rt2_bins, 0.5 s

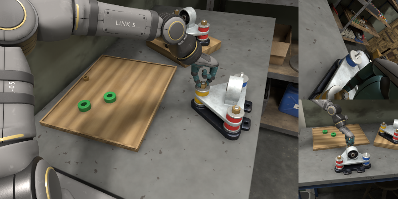R 546 -146 93, 1 0 -100, 58 -81 0, 5, tips 11 27 104, 13 52 105, 5 37 53. Base. Camera 12 -246 516, 66 34 -67, 41 -91 -6

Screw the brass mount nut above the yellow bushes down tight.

0 128 128 127 129 129 57 255 128 128 128 128 128 128 128 128 128 128 128 128
